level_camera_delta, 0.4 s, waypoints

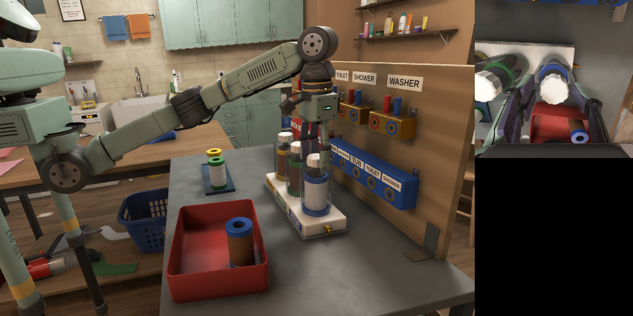R 166 246 625, 0 100 0, 23 0 -97, 58. Base. Camera 435, -3 35 94, 100 9 0

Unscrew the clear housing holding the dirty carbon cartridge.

R496469513500502500500 B500500500
